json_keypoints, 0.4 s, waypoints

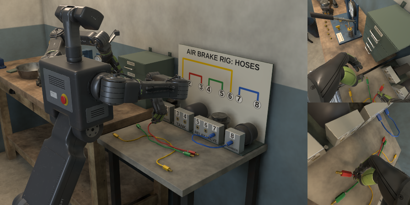R 457 -13 62, -18 39 -90, 5 -91 -40, 0, tips 16 37 125, 25 50 126, 6 48 126, -10 43 56, -22 42 51. L 399 180 295, 41 -44 -80, -18 -90 40, 16, tips 15 -31 124, 23 -62 126, 6 -62 125, -10 -40 66, -21 -39 59. Base. Camera -742 -1230 816, 65 67 -36, 71 -70 -1
{"right": {"points": [478.5, -59.9, 170.7, 456.6, -4.0, 66.3, 457.6, -22.3, 58.2], "thumb": [16.3, 36.8, 125.3], "index": [24.9, 49.9, 125.6], "middle": [6.5, 47.6, 125.6], "ring": [-10.4, 42.6, 56.0], "little": [-21.6, 41.5, 51.3]}, "left": {"points": [348.8, 232.5, 390.3, 395.4, 163.5, 302.1, 401.8, 195.9, 287.5], "thumb": [14.9, -31.1, 124.3], "index": [23.4, -62.4, 125.6], "middle": [6.4, -62.1, 125.2], "ring": [-10.2, -39.9, 66.0], "little": [-21.0, -39.3, 59.2]}, "base": [0.0, 0.0, 0.000]}

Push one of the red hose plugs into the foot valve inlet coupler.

{"right": {"points": [479.8, -52.2, 168.9, 472.8, 16.9, 70.5, 468.6, -0.1, 60.9], "thumb": [22.6, 88.6, 92.3], "index": [14.4, 24.5, 110.8], "middle": [2.7, 24.0, 108.4], "ring": [-10.6, 42.9, 55.7], "little": [-20.9, 40.6, 52.0]}, "left": {"points": [348.7, 231.9, 390.5, 395.3, 163.0, 302.1, 401.7, 195.3, 287.6], "thumb": [14.8, -31.3, 124.3], "index": [23.4, -62.2, 124.9], "middle": [7.0, -62.6, 125.1], "ring": [-10.3, -39.8, 65.9], "little": [-21.0, -39.7, 58.7]}}
